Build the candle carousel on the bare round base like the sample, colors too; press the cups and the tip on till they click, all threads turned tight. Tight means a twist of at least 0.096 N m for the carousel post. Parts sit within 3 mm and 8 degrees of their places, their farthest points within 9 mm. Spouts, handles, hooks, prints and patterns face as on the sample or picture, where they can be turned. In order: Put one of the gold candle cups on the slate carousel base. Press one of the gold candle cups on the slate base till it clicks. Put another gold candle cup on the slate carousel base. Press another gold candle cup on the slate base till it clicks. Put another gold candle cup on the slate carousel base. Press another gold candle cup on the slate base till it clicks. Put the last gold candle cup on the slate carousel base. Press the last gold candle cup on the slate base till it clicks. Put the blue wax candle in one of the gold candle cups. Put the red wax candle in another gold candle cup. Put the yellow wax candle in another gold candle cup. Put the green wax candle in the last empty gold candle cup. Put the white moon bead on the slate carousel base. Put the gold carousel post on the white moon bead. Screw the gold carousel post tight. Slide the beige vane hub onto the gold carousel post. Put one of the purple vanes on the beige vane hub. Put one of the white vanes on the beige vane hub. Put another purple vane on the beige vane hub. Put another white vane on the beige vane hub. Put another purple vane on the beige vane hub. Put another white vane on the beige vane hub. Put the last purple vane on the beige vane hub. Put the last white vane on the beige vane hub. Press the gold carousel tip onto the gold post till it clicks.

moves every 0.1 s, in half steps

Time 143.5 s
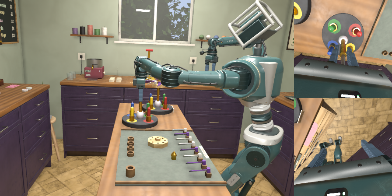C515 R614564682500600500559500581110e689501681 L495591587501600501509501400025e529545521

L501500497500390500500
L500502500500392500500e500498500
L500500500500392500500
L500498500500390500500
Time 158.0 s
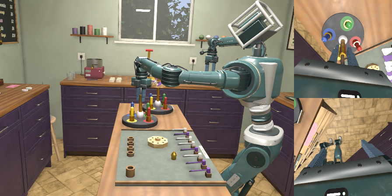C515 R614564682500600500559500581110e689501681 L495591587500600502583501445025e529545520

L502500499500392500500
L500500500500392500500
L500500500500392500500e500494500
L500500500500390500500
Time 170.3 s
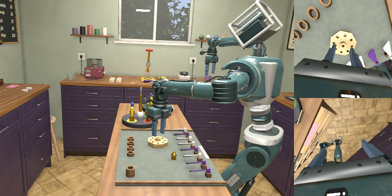C515 R614563682500600500559500581110e689502681 L518611512500600500572500569042e570547458

L500508500498500501500e498500501
Le498502501
L500500500500500500500
hold
hold
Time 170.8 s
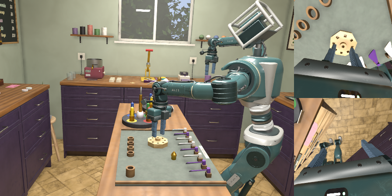C515 R614564682500600500559500581110e689502681 L518612512500600500572500569042e570547459

L498510501
L498520501
L500526500
L500524500
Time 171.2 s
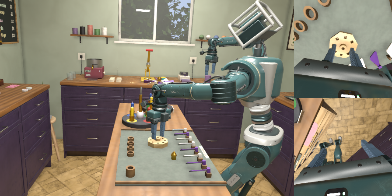C515 R614564682500600500559500581110e689502681 L518615512500600500572500569042e569547459

L500514500
L500504500502500499500
hold
L500500500500500500460
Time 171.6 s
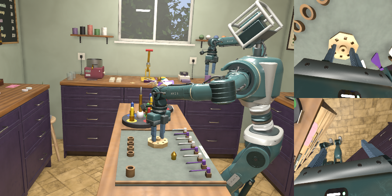C515 R614564682500600500559500581110e689502681 L518617512500600501572499569042e569547459

L500500500500500500460
L501500502500500500463
hold
L500500500
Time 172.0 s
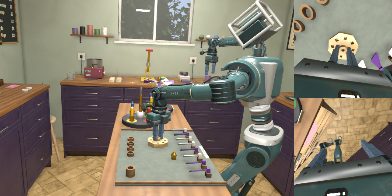C515 R614564682500600500559500581110e689502681 L518617512500600500572500569024e569547459

hold
L498490501
L499474503
L495456515
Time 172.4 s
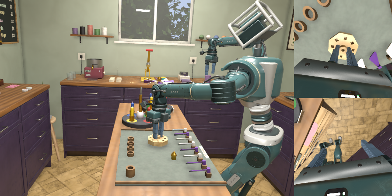C515 R614564682500600500559500581110e689502681 L518613512500600500572500569023e569547459

L491444534
L483436556
L478430573
L475430584500498500500
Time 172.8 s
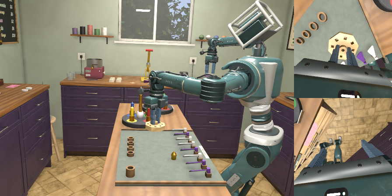C515 R614564682500600500559500581110e689502681 L514599525500600500572500569023e561547464

L474432590
L474432590500498500500
L474432590e437482573
L474434590500498500500e442472577
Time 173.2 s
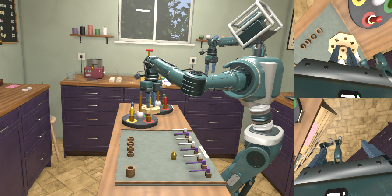C515 R614563682500600500559500581110e689502681 L508585544501600500571500570023e546545478

L474434590e447472581
L473434588501498502500
L474434587
L475434589500498500500
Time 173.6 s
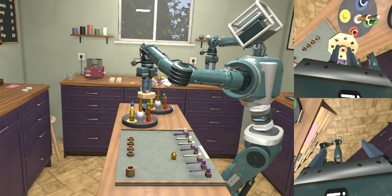C515 R614564682500600500559500581110e689502681 L503573560500600500570499571023e536539496

L474434590500498500500
L474438590e486446594
L474442587501498502500e492446597
L479458575e498464584
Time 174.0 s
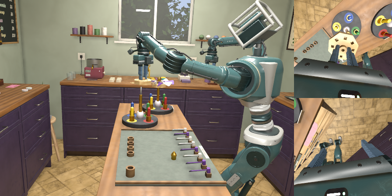C515 R614564682500600500559500581110e689502681 L497558581501600501569499572023e531529517

L483492556e497488563
L487516532e499502529
L494530513
L499526503
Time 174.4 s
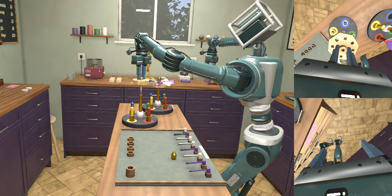C515 R614564682500600500559500581110e689502681 L495561587501600501569499572023e531529526

hold
hold
L500500500
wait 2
L502512499
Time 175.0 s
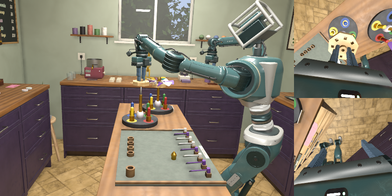C515 R614564682500600500559500581110e689502681 L495562587501600501569499572023e531530525

L503524501500498500500
L503532501
L502534499
L500536500
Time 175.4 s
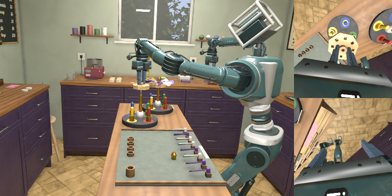C515 R614564682500600500559500581110e689502681 L495568587500600501569499573023e530533524

L500536500
L500532500
L500528500
L500520500
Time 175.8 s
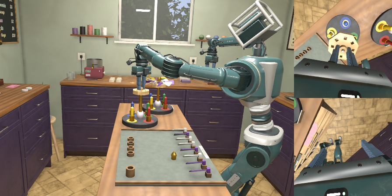C515 R614564682500600500559500581110e689502681 L495575587501600501569499573023e530536522

L500512500
hold
hold
L500504500500500500510
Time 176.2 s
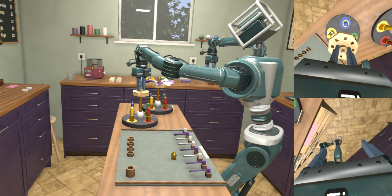C515 R614564682500600500559500581110e689502681 L495576587500600501569499573024e530537522

L500504500500500500509
hold
hold
L502490499
L500474500
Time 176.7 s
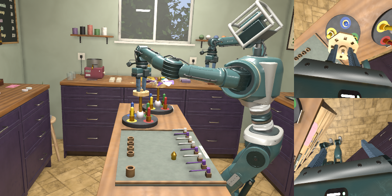C515 R614564682500600500559500581110e689502681 L495577587500600501569499573032e530537522

L500462500
L500458500e503478508
L500468500e503480505
hold
